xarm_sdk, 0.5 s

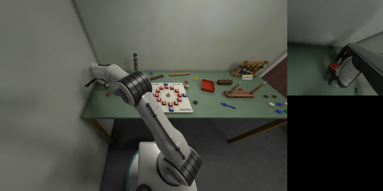R 678 511 789, 22 -21 -95, 75 66 2, 25, tips 24 34 154, 24 99 156, 9 62 106, -14 57 94, -31 56 85. Base. Head 0 50. Camera 19 159 1409, 64 0 -77, 0 -100 0
arm.set_servo_cartesian([678.2, 511.2, 788.9, 178.6, 17.7, 131.0])
arm.set_gripper_position(156)
arm.move_thumb(23.7, 34.1, 154.3)
arm.move_index(24.0, 99.0, 156.4)
arm.move_middle(9.0, 61.7, 105.5)
arm.move_ring(-14.0, 57.0, 93.8)
arm.move_little(-30.6, 55.7, 84.9)
base.move(0.0, 0.0, 0.0)
head.move(0.0, 50.0)

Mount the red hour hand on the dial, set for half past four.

arm.set_servo_cartesian([678.1, 511.1, 779.4, 178.5, 17.7, 130.9])
arm.set_gripper_position(109)
arm.move_thumb(23.7, 40.2, 154.1)
arm.move_index(23.9, 94.1, 156.3)
arm.move_middle(9.0, 61.9, 105.4)
arm.move_ring(-13.9, 57.1, 93.5)
arm.move_little(-30.3, 55.7, 85.1)
base.move(0.0, -0.1, 0.0)
head.move(0.1, 50.1)
